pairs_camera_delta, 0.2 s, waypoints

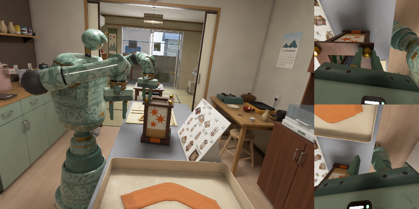R -165 50 752, -7 95 30, -92 5 -38, 40. L -60 -30 1044, -7 95 30, -95 -16 27, 24. Base. Camera 1405, 7 -95 -30

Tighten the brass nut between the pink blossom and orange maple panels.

R: position x=+0 y=+0 z=+0 | L: position x=+1 y=+1 z=-1 rotation rx=-2.8 ry=+26.6 rz=+8.4 grip=-10 | base forward=+0 left=+0 turn_left=+0.0
